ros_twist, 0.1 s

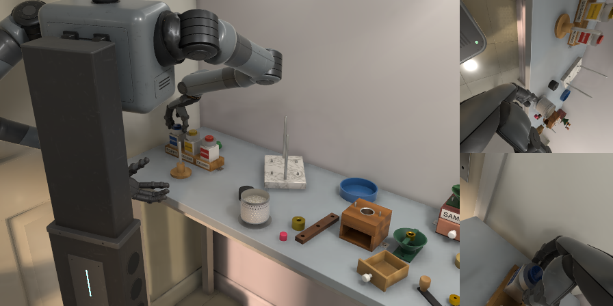R 518 61 106, -1 1 -100, 31 95 0, 47, tips 17 15 124, 26 78 125, 6 78 125, -13 40 66. L 100 -67 143, 20 -91 35, -35 27 90, 96, tips 17 13 122, 29 -106 123, 6 -107 125, -18 -107 121. Base. Camera -967 -680 818, 84 30 -45, 34 -94 0

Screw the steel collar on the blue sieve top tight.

right_twist: {linear: {x: 0.000, y: 0.000, z: 0.000}, angular: {x: 0.00, y: 0.00, z: 0.00}}
right_gripper: {position: 0.043}
right_thumb: {thumb_x: 0.000, thumb_y: -0.030, thumb_z: -0.002}
right_index: {index_x: -0.001, index_y: 0.027, index_z: 0.000}
right_middle: {middle_x: 0.000, middle_y: -0.017, middle_z: 0.000}
right_ring: {ring_x: 0.000, ring_y: 0.000, ring_z: 0.000}
left_twist: {linear: {x: 0.000, y: 0.000, z: 0.000}, angular: {x: 0.00, y: 0.00, z: 0.00}}
left_gripper: {position: 0.096}
left_thumb: {thumb_x: 0.000, thumb_y: 0.000, thumb_z: 0.000}
left_index: {index_x: 0.000, index_y: 0.000, index_z: 0.000}
left_middle: {middle_x: 0.000, middle_y: 0.000, middle_z: 0.000}
left_ring: {ring_x: 0.000, ring_y: 0.000, ring_z: 0.000}
cmd_vel: {linear: {x: 0.000, y: 0.000}, angular: {z: 0.00}}
